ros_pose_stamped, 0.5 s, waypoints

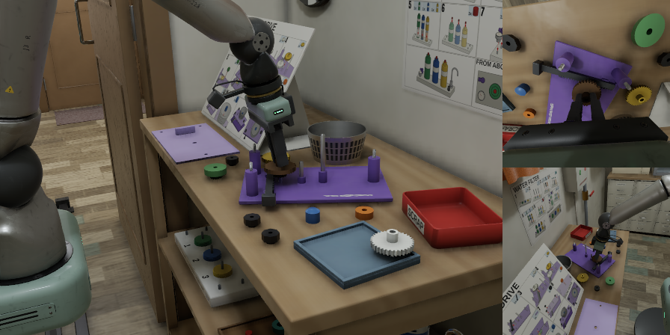R 511 -42 863, 20 0 -98, 4 100 0, 14. Base. Camera 128 -935 1214, 32 88 -35, 93 -36 -5
pose: {position: {x: 0.5105, y: -0.0420, z: 0.8627}, orientation: {x: 0.019, y: 0.995, z: 0.000, w: 0.099}}
gripper: {position: 0.0138}
base: {forward: 0.0000, left: 0.0000, turn_left: 0.000}

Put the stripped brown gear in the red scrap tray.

pose: {position: {x: 0.5210, y: -0.0696, z: 0.9219}, orientation: {x: 0.012, y: 0.995, z: 0.000, w: 0.100}}
gripper: {position: 0.0000}
base: {forward: 0.0000, left: 0.0005, turn_left: 0.000}
